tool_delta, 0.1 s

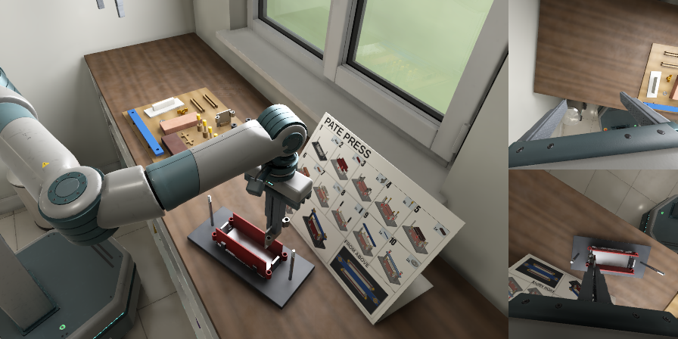R 44 628 499, -1 100 1, -77 -1 64, 3. L -558 503 1462, 0 100 0, 76 0 -65, 128. Base. Camera 795, 0 68 73, 100 0 0

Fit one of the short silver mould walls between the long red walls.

R505493524501500499497 L500500500500500500500 B500500500
